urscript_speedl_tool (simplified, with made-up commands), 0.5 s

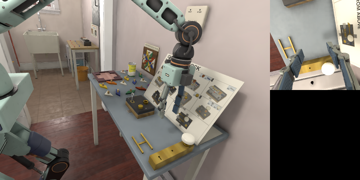R 161 306 441, 0 100 -1, 88 0 48, 62. Base. Camera 429, 4 46 89, 100 -9 0

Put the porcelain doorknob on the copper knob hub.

speedl(in_tool([-0.191, 0.033, 0.007, -0.01, 0.02, 0.00]), a=5)
rq_move(140)
set_base([0.000, 0.000, 0.000])
